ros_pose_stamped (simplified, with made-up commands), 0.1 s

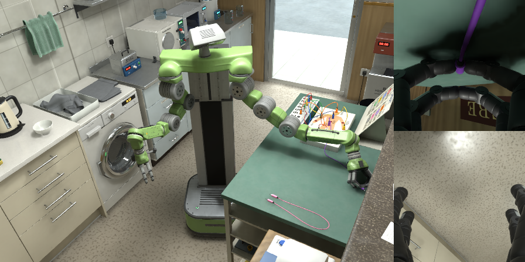R 396 -342 818, -2 3 -100, 87 48 0, 126, tips 18 -74 147, 18 74 147, -18 74 147, -18 -74 147. L 509 786 814, 69 21 -69, -29 96 0, 7, tips 18 12 130, 18 -11 130, -18 -6 129, -18 6 129. Base. Camera 1824 216 2111, -81 -14 -57, -10 99 -9
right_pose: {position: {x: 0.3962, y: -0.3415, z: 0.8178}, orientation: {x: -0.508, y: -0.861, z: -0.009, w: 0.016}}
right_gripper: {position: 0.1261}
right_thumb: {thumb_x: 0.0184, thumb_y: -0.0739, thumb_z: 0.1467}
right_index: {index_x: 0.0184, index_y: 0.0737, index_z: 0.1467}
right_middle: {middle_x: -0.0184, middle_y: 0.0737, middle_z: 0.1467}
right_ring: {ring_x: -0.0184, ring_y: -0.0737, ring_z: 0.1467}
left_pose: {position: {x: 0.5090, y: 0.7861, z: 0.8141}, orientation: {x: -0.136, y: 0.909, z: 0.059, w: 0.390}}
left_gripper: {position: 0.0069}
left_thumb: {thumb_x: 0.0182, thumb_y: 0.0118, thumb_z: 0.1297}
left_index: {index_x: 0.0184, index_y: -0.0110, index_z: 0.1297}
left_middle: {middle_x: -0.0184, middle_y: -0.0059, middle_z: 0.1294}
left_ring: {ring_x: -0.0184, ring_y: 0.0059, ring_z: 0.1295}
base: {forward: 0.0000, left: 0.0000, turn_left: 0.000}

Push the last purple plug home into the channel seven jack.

right_pose: {position: {x: 0.3962, y: -0.3414, z: 0.8179}, orientation: {x: -0.508, y: -0.861, z: -0.009, w: 0.016}}
right_thumb: {thumb_x: 0.0184, thumb_y: -0.0738, thumb_z: 0.1467}
right_index: {index_x: 0.0184, index_y: 0.0736, index_z: 0.1467}
right_middle: {middle_x: -0.0184, middle_y: 0.0736, middle_z: 0.1467}
right_ring: {ring_x: -0.0184, ring_y: -0.0736, ring_z: 0.1467}
left_pose: {position: {x: 0.5091, y: 0.7859, z: 0.8146}, orientation: {x: -0.136, y: 0.909, z: 0.058, w: 0.389}}
left_gripper: {position: 0.0000}
left_thumb: {thumb_x: 0.0182, thumb_y: 0.0025, thumb_z: 0.1249}
left_index: {index_x: 0.0184, index_y: 0.0031, index_z: 0.1217}
left_middle: {middle_x: -0.0184, middle_y: 0.0061, middle_z: 0.1210}
left_ring: {ring_x: -0.0184, ring_y: -0.0061, ring_z: 0.1210}
